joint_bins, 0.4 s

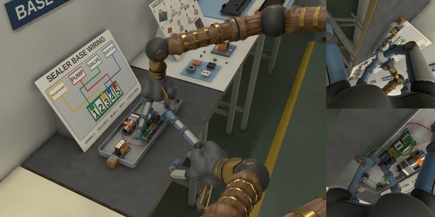R joints 22 70 -87 69 71 -84 47, 796 -73 41, 0 2 -100, 100 2 0, 10, tips 0 -17 178, 146 0 157, 0 13 176, -146 0 157. L joints 57 85 -136 137 -16 -59 12, 593 137 112, 77 -35 -53, 41 91 0, 28, tips 0 24 163, 146 0 157, 0 -23 162, -146 0 158. Torso joints 405. Base. Camera 321 750 873, 37 -67 -64, -88 -48 -1

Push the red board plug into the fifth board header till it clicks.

129 129 129 130 128 126 129 0 128 142 121 122 128 134 128 107 116 133 128 133 128 128 128 128 128 128 128 37 128 128 128 128 128 128 128 128 128 128 128 128 128 128 128 128
